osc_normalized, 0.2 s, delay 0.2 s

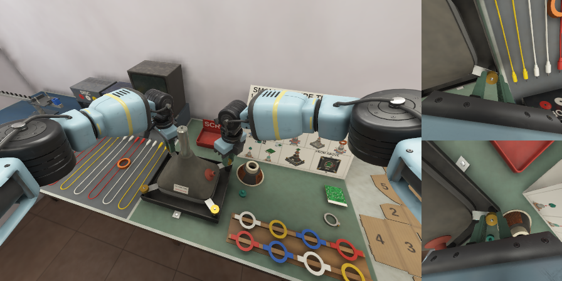R 585 -69 68, 0 0 -100, 67 -75 0, 23. L 656 162 70, 0 0 -100, 75 66 0, 23. Base. Head 0 44. Camera 196 0 554, 72 0 -70, -1 -100 0

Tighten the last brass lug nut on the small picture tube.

[0.000, 0.000, 0.000, -0.018, 0.002, -0.687, 0.69, -0.003, 0.000, -0.001, 0.000, 0.001, -0.687, 0.69, 0.000, 0.000, 0.000, 0.000, 0.000]
